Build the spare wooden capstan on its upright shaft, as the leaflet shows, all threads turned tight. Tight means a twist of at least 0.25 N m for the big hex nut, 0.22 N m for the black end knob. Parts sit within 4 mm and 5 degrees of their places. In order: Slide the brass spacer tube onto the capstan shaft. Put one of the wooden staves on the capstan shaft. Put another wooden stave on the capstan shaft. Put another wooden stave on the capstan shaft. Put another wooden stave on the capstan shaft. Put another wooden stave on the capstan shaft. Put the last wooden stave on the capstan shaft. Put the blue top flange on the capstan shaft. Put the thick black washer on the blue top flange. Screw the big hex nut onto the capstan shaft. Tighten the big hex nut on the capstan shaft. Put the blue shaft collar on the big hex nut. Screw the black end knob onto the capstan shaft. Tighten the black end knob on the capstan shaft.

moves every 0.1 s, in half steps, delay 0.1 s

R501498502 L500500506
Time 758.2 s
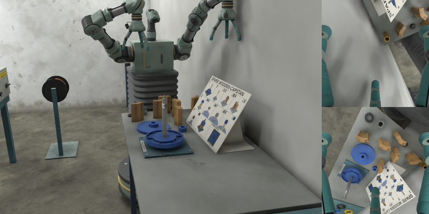C518 R471549679500600500597500523142t500418647i571541647m429541647e407518681 L590534654500600500403500477142t500582647i571459647m429459647e560507709

B500498500
B499492500
B499484500
B499476500
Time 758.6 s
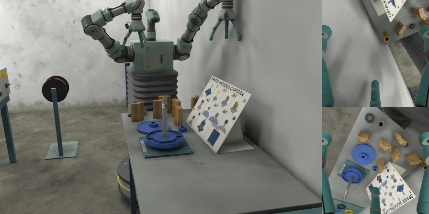C518 R469549679500600500597500523142t500418647i571541647m429541647e404518681 L589534654500600500403500477142t500582647i571459647m429459647e557507709

B498468500
B497460500
B497454500
B497449500
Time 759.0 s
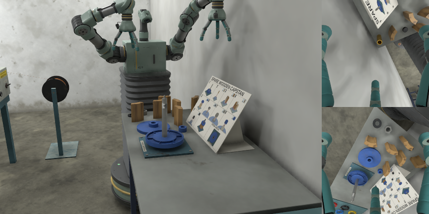C518 R452549676500600500597500523142t500418647i571541647m429541647e388518678 L571534651500600500403500477142t500582647i571459647m429459647e541507706

B496444500
B496439500
R497498503 B496436500
B496434500
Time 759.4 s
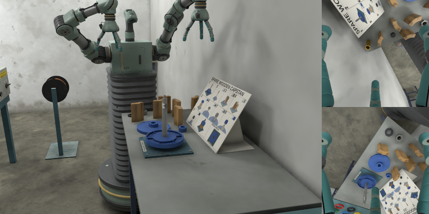C518 R428549672500600500597500523142t500418647i571541647m429541647e363518674 L547534647500600500403500477142t500582647i571459647m429459647e516507702

B495432499
B495431499
B496432500
B496434500
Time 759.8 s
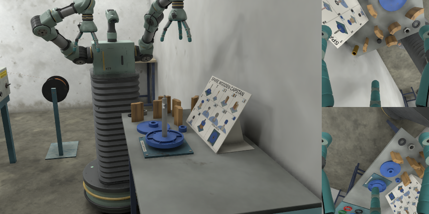C518 R398549667500600500597500523142t500418647i571541647m429541647e334518669 L517534642500600500403500477142t500582647i571459647m429459647e487507697

B496437500
B496440500
B496444500
B496449500
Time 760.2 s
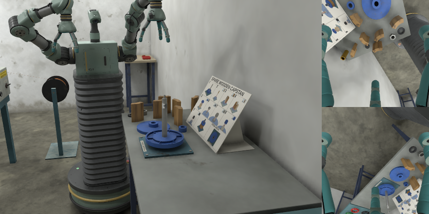C518 R372549662500600500597500523142t500418647i571541647m429541647e309518664 L492534637501600500403501477142t500582647i571459647m429459647e462507693

B497456500
B498462500
B498469500
B498477500
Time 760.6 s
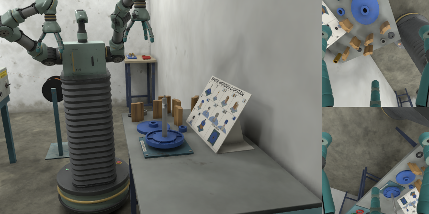C518 R356549660501600500597499523142t500418647i571541647m429541647e293518662 L475534634501600500403501477142t500582647i571459647m429459647e446507690

B499485500
hold
B502498501
B507498505
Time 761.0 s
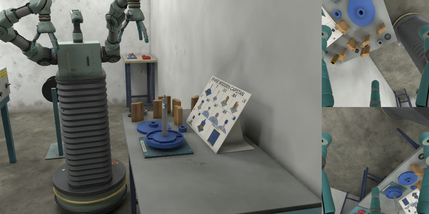C518 R352549659500600500597500523142t500418647i571541647m429541647e289518661 L471534634501600500403501477142t500582647i571459647m429459647e442507689

B514494509
B521491513
B526489517
B532487521
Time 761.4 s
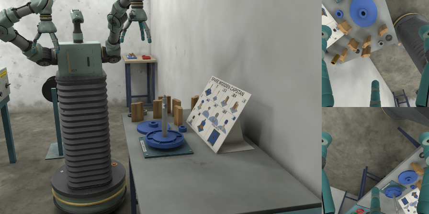C518 R355549650500600500596500527142t500418647i571541647m429541647e291518649 L475534629500600500404500474142t500582647i571459647m429459647e443508683

B537485525
B541484528
B545483530
B549481532
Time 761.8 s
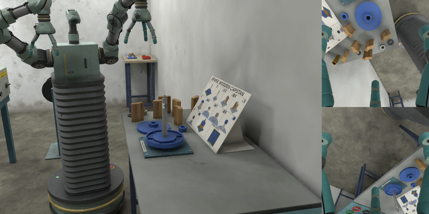C518 R360549631500600500594500534142t500418647i571541647m429541647e297518625 L482534620500600500406500466142t500582647i571459647m429459647e446507671

B552480535
B554479536
B556479537
B556479537
